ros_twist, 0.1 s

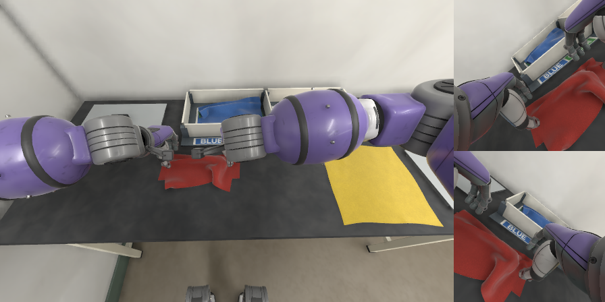R 457 -5 54, 1 -1 -100, 100 8 1, 47, tips 15 16 125, 21 78 125, 4 78 126, -13 76 121. L 452 164 53, 0 0 -100, -100 8 0, 46, tips 15 -17 125, 21 -78 126, 4 -77 125, -13 -78 122. Base. Head 0 54. Camera 169 0 471, 58 0 -81, 0 -100 0

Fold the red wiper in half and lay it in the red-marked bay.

right_twist: {linear: {x: -0.024, y: 0.000, z: -0.011}, angular: {x: 0.08, y: 0.00, z: -0.24}}
right_gripper: {position: 0.057}
right_thumb: {thumb_x: 0.000, thumb_y: 0.000, thumb_z: 0.000}
right_index: {index_x: 0.000, index_y: 0.000, index_z: 0.000}
right_middle: {middle_x: 0.000, middle_y: 0.000, middle_z: 0.000}
right_ring: {ring_x: 0.000, ring_y: 0.000, ring_z: 0.000}
left_twist: {linear: {x: -0.024, y: -0.004, z: -0.023}, angular: {x: 0.00, y: 0.00, z: 0.00}}
left_gripper: {position: 0.050}
left_thumb: {thumb_x: 0.000, thumb_y: 0.000, thumb_z: 0.000}
left_index: {index_x: 0.000, index_y: 0.000, index_z: 0.000}
left_middle: {middle_x: 0.000, middle_y: 0.000, middle_z: 0.000}
left_ring: {ring_x: 0.000, ring_y: 0.000, ring_z: 0.000}
cmd_vel: {linear: {x: 0.000, y: 0.000}, angular: {z: 0.00}}
head: {pan: 0.00, tilt: 0.00}
